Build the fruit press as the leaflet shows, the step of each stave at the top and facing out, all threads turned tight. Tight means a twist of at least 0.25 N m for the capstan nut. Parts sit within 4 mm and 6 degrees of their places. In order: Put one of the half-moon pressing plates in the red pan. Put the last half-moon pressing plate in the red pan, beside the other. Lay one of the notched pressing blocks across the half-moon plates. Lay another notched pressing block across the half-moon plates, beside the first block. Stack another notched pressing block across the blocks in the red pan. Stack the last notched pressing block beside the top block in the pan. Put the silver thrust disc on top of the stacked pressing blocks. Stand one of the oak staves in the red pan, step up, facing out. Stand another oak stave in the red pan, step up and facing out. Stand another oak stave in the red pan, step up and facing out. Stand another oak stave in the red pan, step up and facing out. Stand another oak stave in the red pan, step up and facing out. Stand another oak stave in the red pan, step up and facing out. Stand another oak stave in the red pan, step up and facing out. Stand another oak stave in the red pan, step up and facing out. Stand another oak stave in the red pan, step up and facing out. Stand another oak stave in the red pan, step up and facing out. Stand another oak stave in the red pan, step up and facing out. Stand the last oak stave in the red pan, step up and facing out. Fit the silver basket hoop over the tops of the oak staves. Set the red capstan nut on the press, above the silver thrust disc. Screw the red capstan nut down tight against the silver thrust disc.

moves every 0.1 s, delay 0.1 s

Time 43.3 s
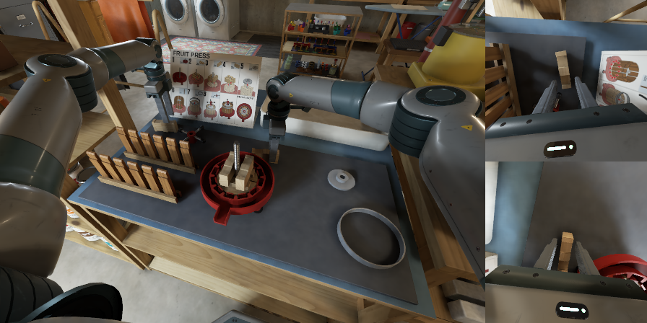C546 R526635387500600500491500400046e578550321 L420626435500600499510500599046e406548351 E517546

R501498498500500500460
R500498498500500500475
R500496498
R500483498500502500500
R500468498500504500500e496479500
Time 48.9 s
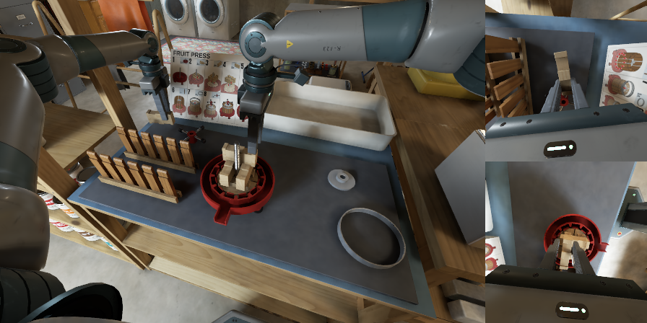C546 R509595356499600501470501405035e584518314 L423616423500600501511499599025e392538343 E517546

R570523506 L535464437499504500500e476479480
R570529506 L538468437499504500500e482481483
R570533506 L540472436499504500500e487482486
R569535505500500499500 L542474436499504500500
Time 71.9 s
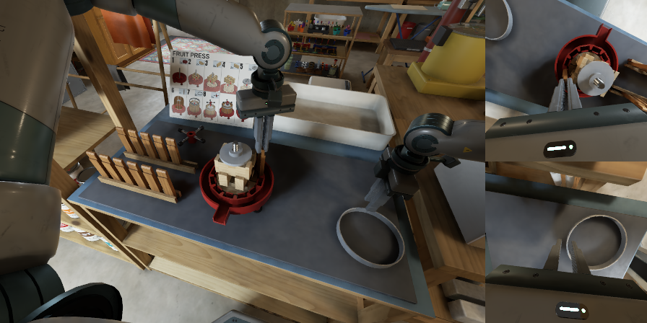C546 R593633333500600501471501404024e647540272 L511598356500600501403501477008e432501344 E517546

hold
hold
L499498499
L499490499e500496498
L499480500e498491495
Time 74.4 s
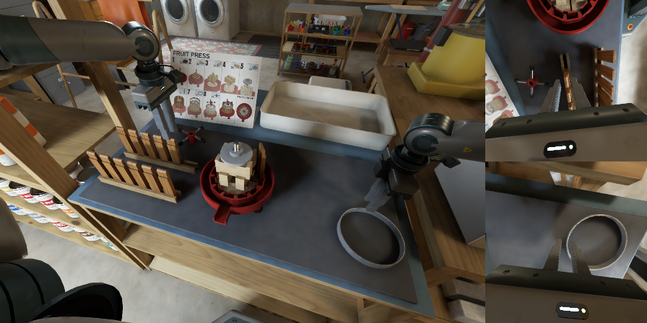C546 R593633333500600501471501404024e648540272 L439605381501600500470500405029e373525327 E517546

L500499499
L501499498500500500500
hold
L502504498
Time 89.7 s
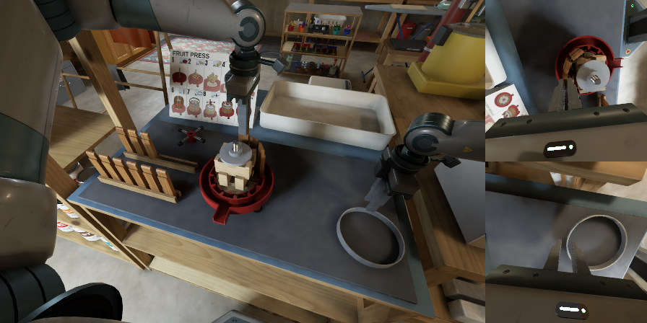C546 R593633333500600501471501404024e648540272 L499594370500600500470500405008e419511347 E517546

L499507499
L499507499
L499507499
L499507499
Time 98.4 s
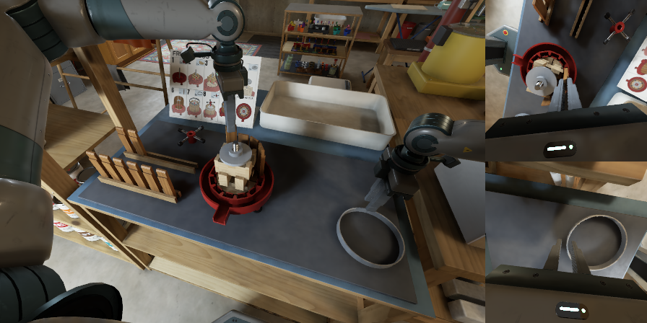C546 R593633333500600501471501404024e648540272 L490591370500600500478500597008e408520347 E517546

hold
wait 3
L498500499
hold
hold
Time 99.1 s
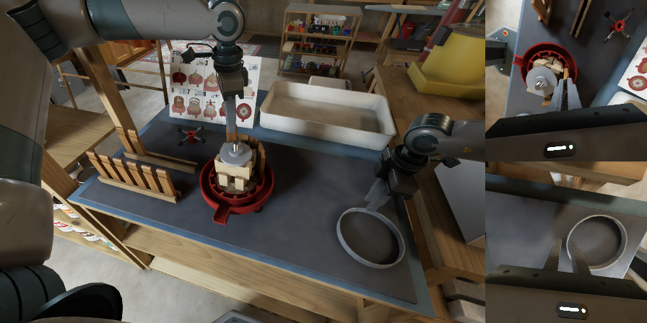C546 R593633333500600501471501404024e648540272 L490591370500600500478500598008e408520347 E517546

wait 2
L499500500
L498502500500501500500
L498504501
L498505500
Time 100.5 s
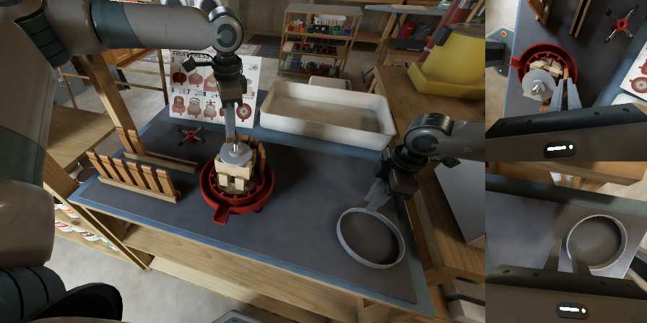C546 R593633333500600501471501404024e648540272 L489596370500600500479500598008e407523348 E517546

L499507499
L500505499
hold
hold
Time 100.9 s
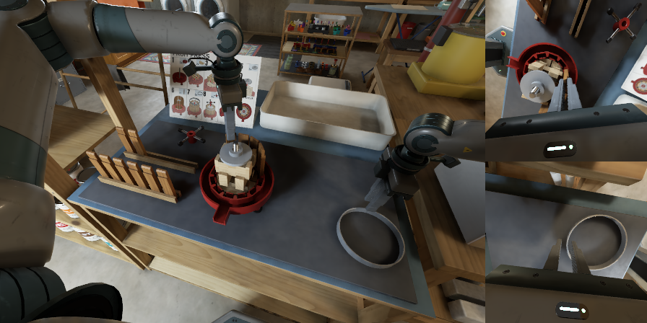C546 R593633333500600501471501404024e648540272 L489599370500600500479500598008e407525348 E517546

hold
L499500499500500500510
L499500499500500500508
L499498499
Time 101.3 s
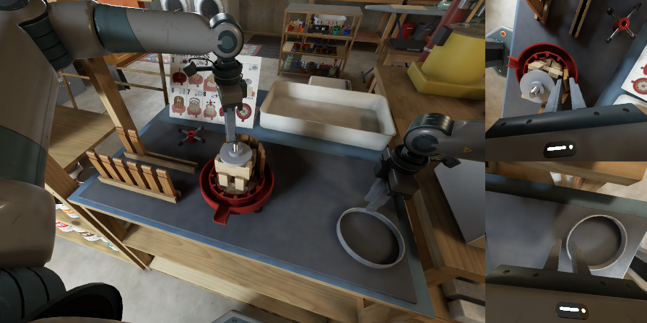C546 R593633333500600501471501404024e648540272 L489599370500600500479500598017e407525348 E517546

L499488499500499500500
L499476499500496500500
L493467500500487500500e496482493
L484463502500477500500
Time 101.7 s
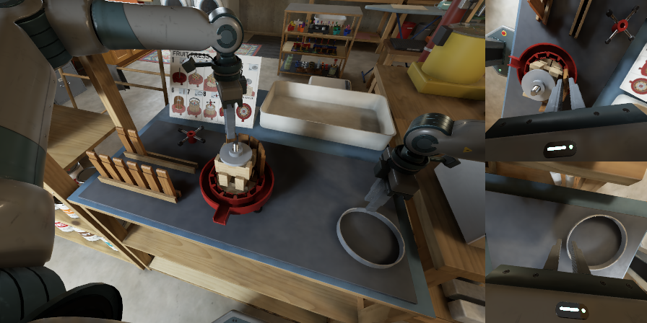C546 R593633333500600501471501404024e648540272 L489594370500600500475500597016e407522347 E517546

L470467505500467500500
L458472507500460500500
L448482510500455500500
L441490512500451500500e459498479
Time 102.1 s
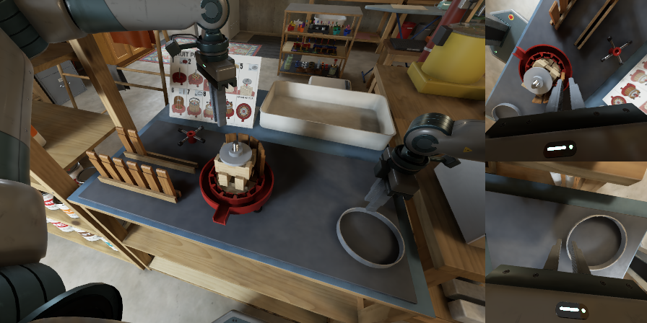C546 R593633333500600501471501404024e648540272 L480585372500600500446500584016e401518344 E517546

L437499514500450500500e458503478
L436504515500449500500e459506478
L436509514500449500500e461511479
L437512514500448500500e463513479
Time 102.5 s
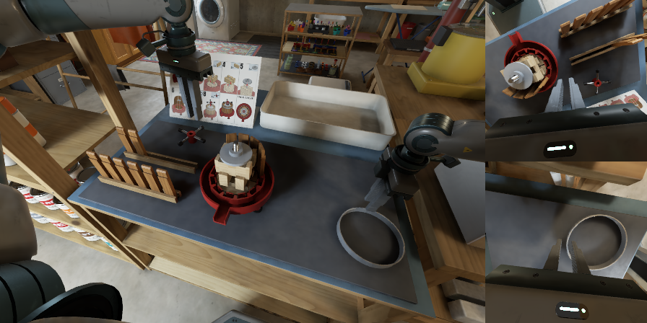C546 R593633333500600501471501404024e648540272 L459585377501600500408500538016e385519335 E517546

L437515514500448501500e466514480
L437518515500448501513e468515480
L438519515500449501500e471516481
L439521514500449500500e472517481
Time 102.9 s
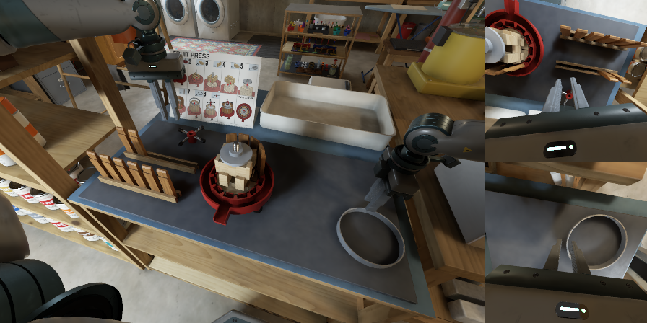C546 R593633333500600501471501404024e648540272 L440591382500600500401500484029e374524328 E517546

L439521514500449500500e475517482
L440522514500448500500e477517483
L440522514501448501500e479515483
L440522514501449501500
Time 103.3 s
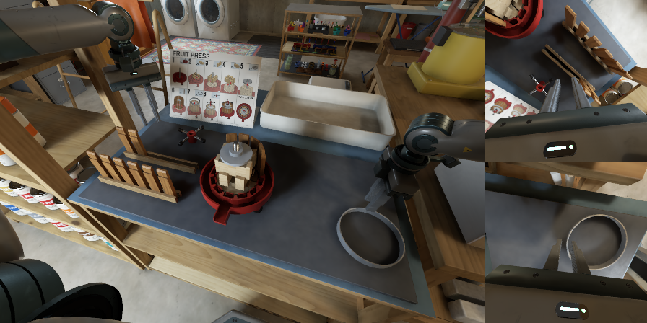C546 R593633333500600501471501404024e648540272 L424596386501600500420500440029e368528323 E517546

L443521513501451501500
L447518512500455500500
L462513508500467500500
L477507504
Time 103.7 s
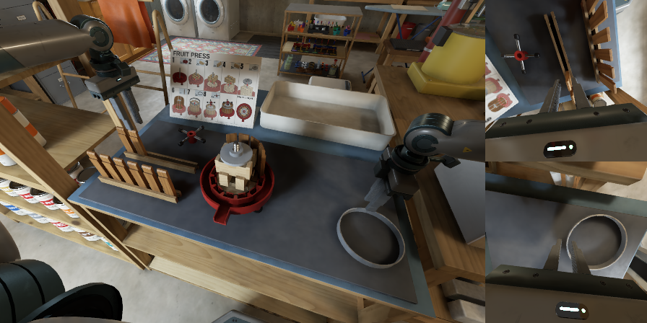C546 R593633333500600501471501404024e648540272 L406603391501600500461500408029e362533318 E517546

L491502501
hold
hold
hold
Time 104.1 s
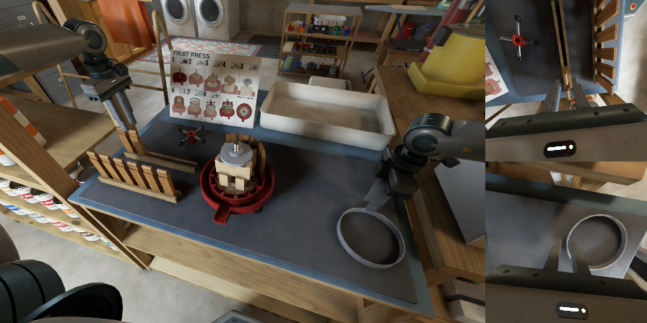C546 R593633333500600501471501404024e648540272 L402605392500600500471500404029e360534317 E517546

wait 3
L502498498
hold
hold
L501498499
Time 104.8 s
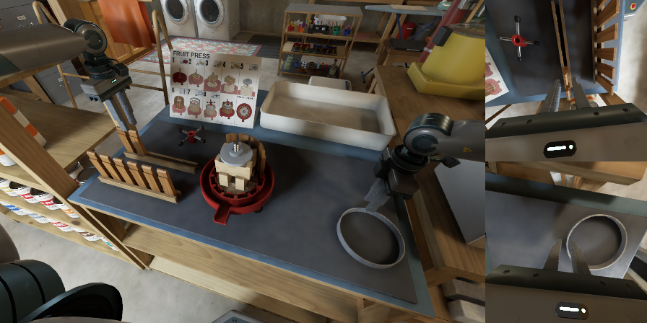C546 R593633333500600501471501404024e648540272 L403605392500600500471500404029e360534317 E517546

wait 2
L501506499
L501513499
L502520499
L502521499
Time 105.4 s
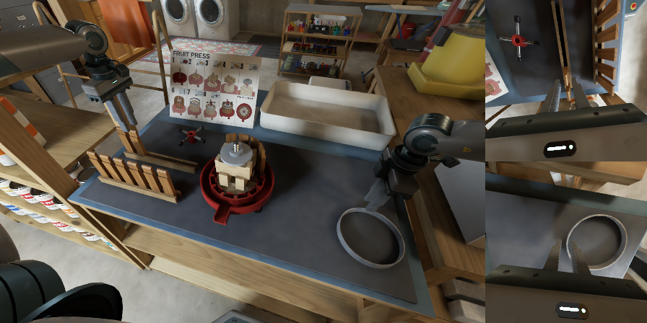C546 R593633333500600501471501404024e648540272 L403606392500600500471500404029e360535317 E517546

L501515499
L501508499500500500471
hold
hold
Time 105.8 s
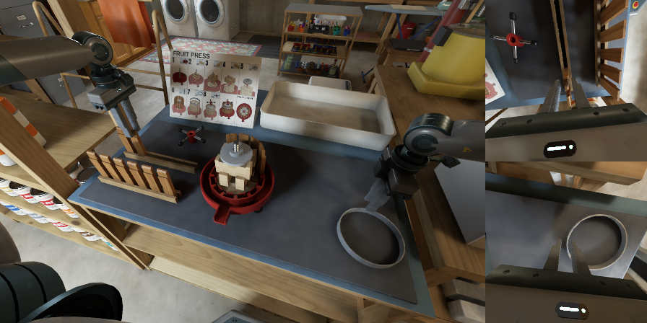C546 R593633333500600501471501404024e648540272 L403612392500600500471500404018e360536318 E517546

hold
L500498499
L500488499
L501477499e503490501
L503466498500505500500
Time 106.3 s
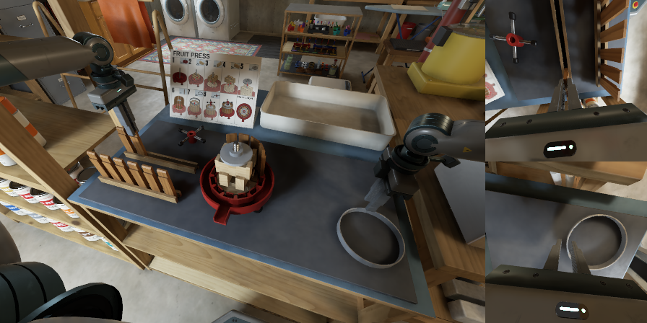C546 R593633333500600501471501404024e648540272 L403611392500600500471500404008e361536318 E517546

L508459496500512501500
L519457492500523501500
L531457488500533501500
L545462483500541500500e514481510
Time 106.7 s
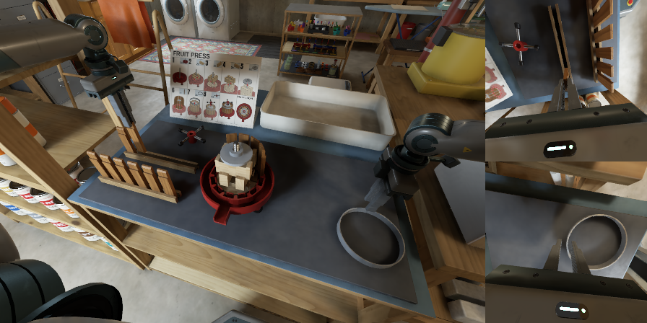C546 R593633333500600501471501404024e648540272 L405601391500600500462500408008e361532318 E517546

L556468478500546500500e517481513
L563475475500548500500e521480516
L567481474500549500500
L568486474499549500500
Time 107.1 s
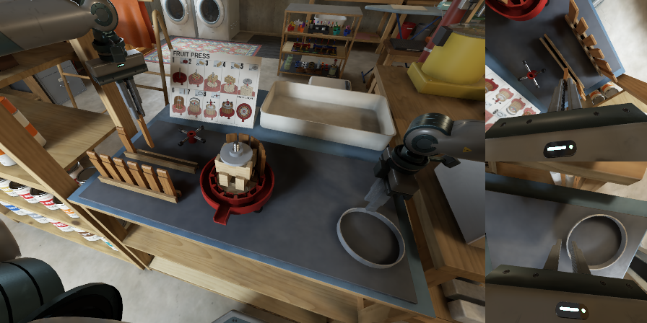C546 R593633333500600501471501404024e648540272 L422590385499600501421500439008e367526322 E517546

L569489474499550500500
L570492474499550500500e533486525
L570494474500550499500e537486526
L570497475500549499500e540488527
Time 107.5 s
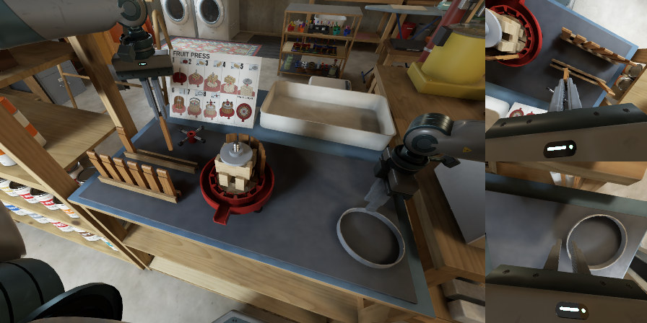C546 R593633333500600501471501404024e648540272 L441587378499600500402499482008e373522327 E517546

L570500475499549499500e543490528
L570505476499549500500e547492529
R500499499 L569508478500549500500
L562512480500545499500
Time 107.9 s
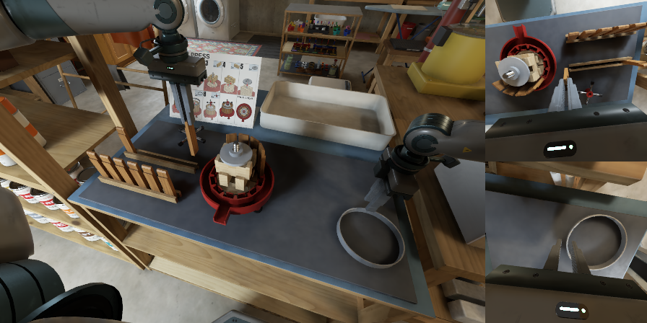C546 R593633333500600501471501404024e648540272 L462587371499600500406499534008e386518335 E517546

L552513483500538499500
L534510488500525499500
L519505493500514499500
L507502496
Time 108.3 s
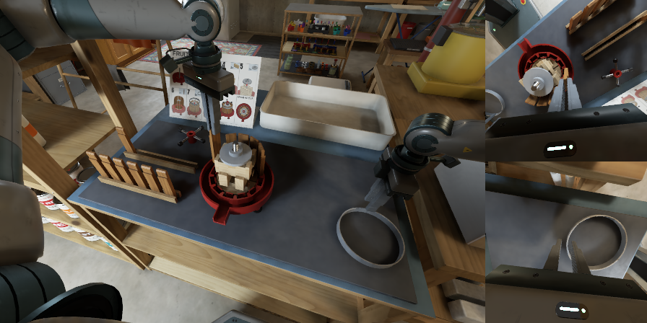C546 R593633333500600501471501404024e647540272 L479590366499600500429499570008e398519342 E517546

hold
hold
hold
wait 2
L499499500
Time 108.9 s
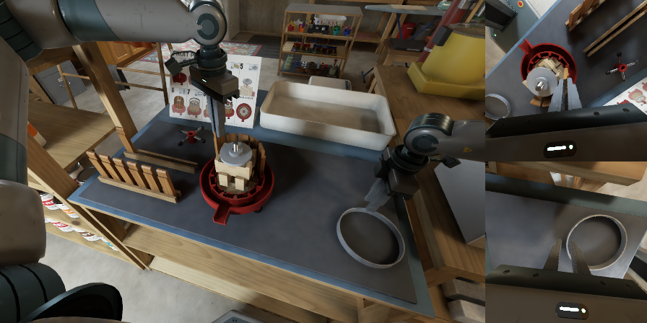C546 R593633333500600501471501404024e648540272 L481591365500600500432500574008e399519343 E517546

L498499500
hold
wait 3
L500500499
L500502499
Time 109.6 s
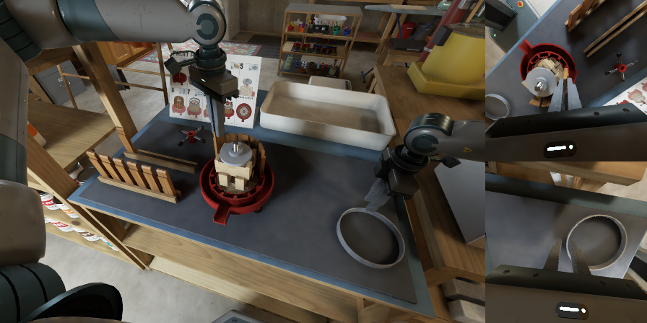C546 R593633333500600501471501404024e648540272 L481591366500600500432500574008e399519343 E517546

L500504500
L500506499
L499507499
L499507499
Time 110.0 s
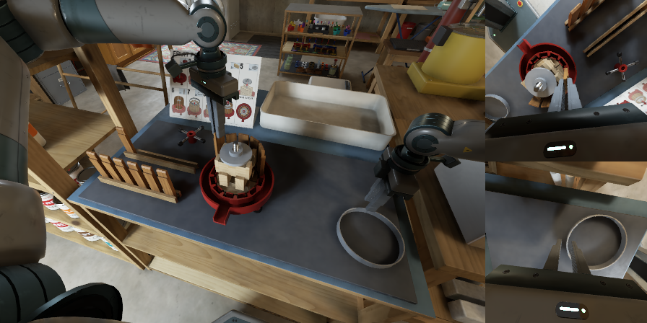C546 R593633333500600501471501404024e648540272 L481593366500600500432500574008e399520343 E517546

L499507499
L500507499
L500508499
L500508499e504502502
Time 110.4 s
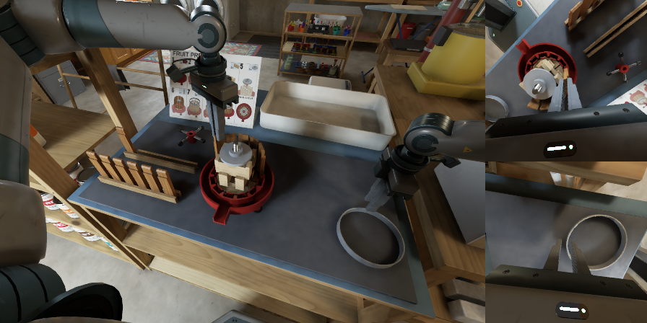C546 R593633333500600501471501404024e648540272 L481595366500600500432500574008e399521344 E517546

L500507499
L500507499
L499506499
L499505499
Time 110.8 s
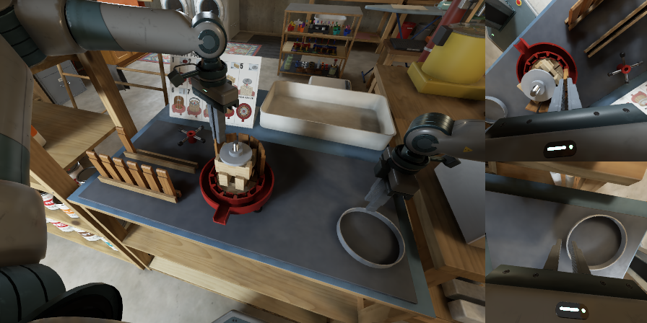C546 R593633333500600501471501404024e648540272 L481598366500600500432500574008e399522344 E517546

hold
hold
L500501499500500500510
L500501499500500500508
hold
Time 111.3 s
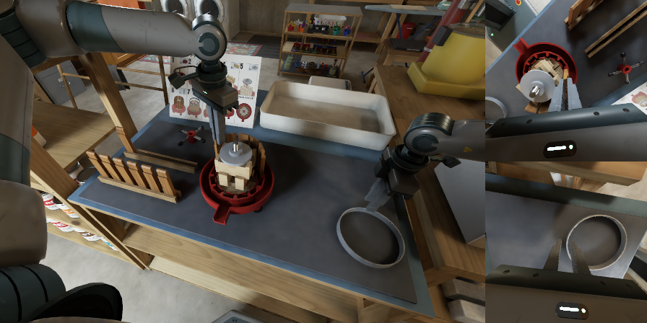C546 R593633333500600501471501404024e648540272 L481598366500600500432500574018e399522344 E517546

hold
L500497499
L499488499
L498477499500499500500
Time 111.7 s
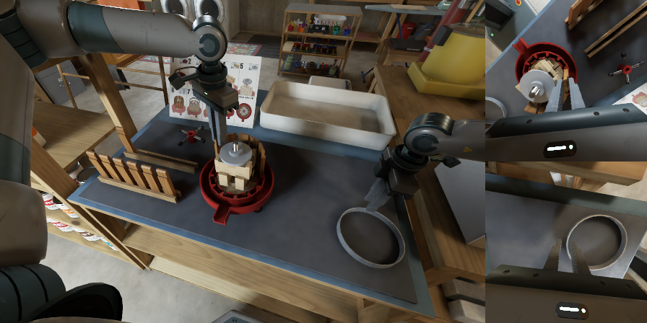C546 R593633333500600501471501404024e648540272 L481599366500600500432500574016e399522344 E517546

L492470501500494500500
L483470504500486500500
L467476510500475500500e478491486
L451484515500466500500e468496481
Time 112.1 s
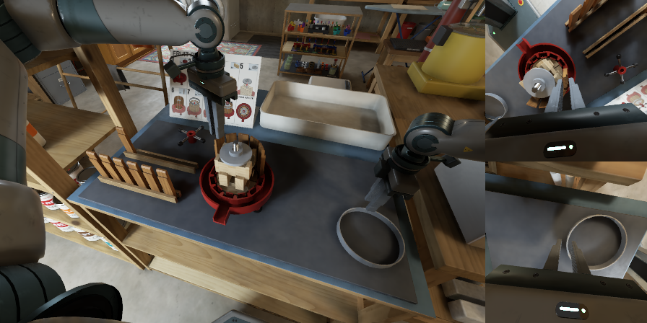C546 R593633333500600501471501404024e648540272 L479592366500600500429500570016e397519342 E517546

L438494520500458500500
L431502522500454500500
L427508523500451501500
L427512523500451501500e460515476
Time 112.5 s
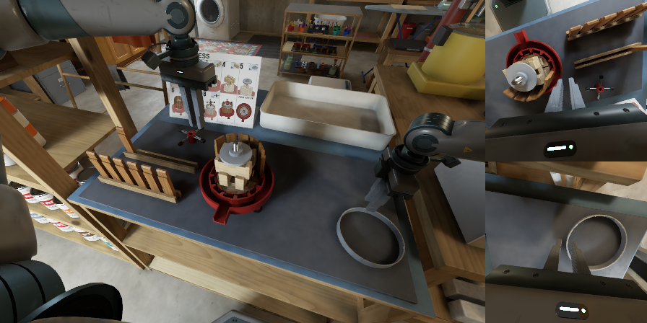C546 R593633333500600501471501404024e648540272 L460589373500600500405500531016e382521334 E517546

L427514522500450501500e462517476
L427515522500450500500e465516476
L427516521500450500500e468517477
L427517521500451501513
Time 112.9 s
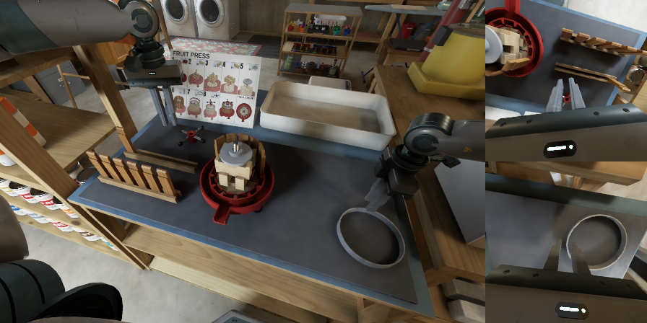C546 R593633333500600501471501404024e648540272 L441592379500600500401500485016e373525328 E517546

L428517521500451501500
L427517521501451501500
L428516521501450501500
L428516521501451501500e486511487
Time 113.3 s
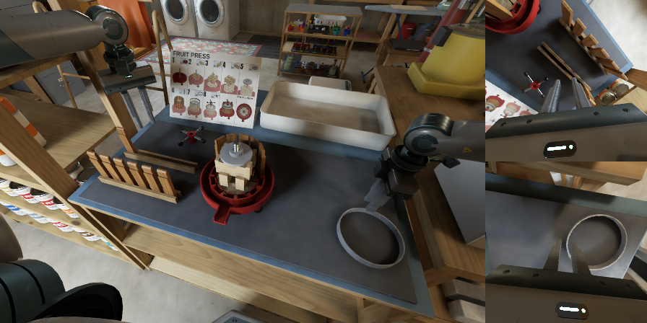C546 R593633333500600501471501404024e648540272 L419598386500600499423500437029e364531321 E517546

L431515521500457501500
L437513520501465501500
L455509514501477501500
L474504507
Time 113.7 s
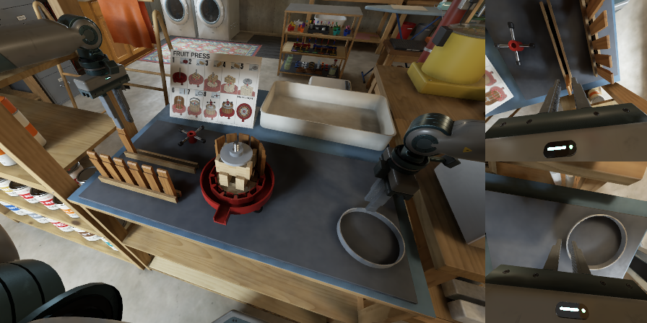C546 R593633333500600501471501404024e648540272 L397603393500600499461499408029e360534317 E517546

hold
hold
hold
hold
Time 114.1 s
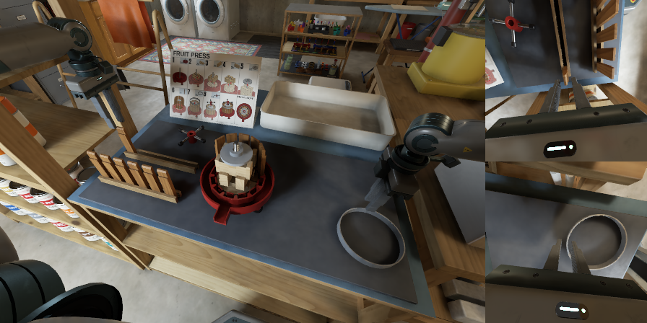C546 R593633333500600501471501404024e648540272 L390605395500600500471500404029e359535316 E517546

L500499499500500500500
hold
L501502499
L502509499
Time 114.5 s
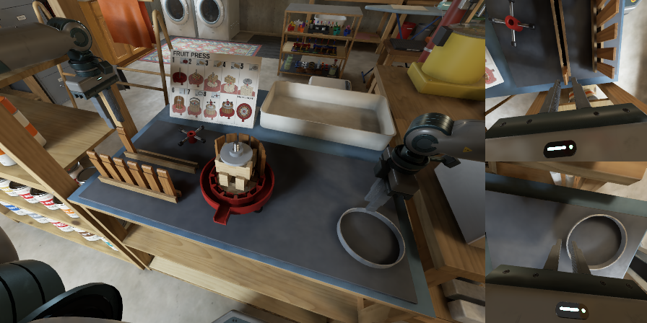C546 R593633333500600501471501404024e648540272 L390605395500600500471500404029e359535316 E517546

L503516499
L503520500
L503518499
L502512499
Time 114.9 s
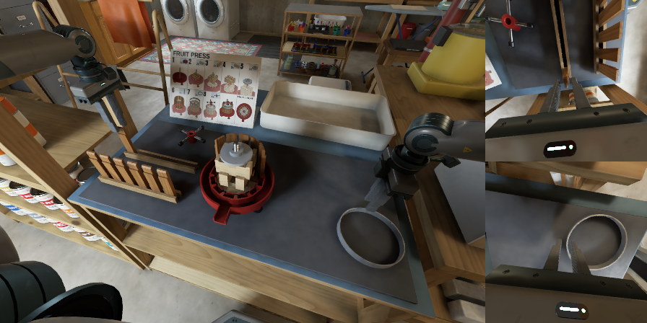C546 R593633333500600501471501404024e648540272 L391610396500600500471500404029e359537317 E517546

L501505499500500499471
hold
hold
hold
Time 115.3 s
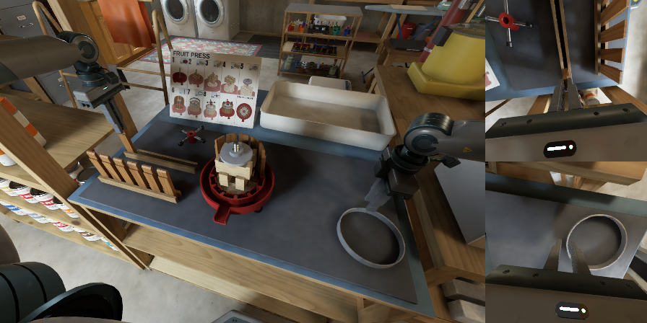C546 R593633333500600501471501404024e648540272 L391612396500600500471500404008e359538317 E517546

L501494499
L501484499
L502473498
L504466497501502500500
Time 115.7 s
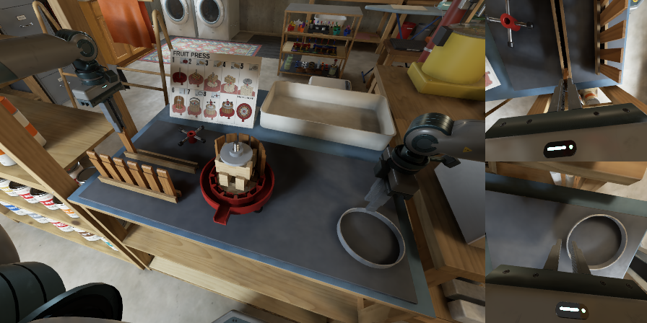C546 R593633333500600501471501404024e648540272 L391609396501600499471500404008e359537316 E517546

L511463494501507501500e503486500
L522464489500515501500e505485502
L535467483500524501500e506484503
L548472477499531500500
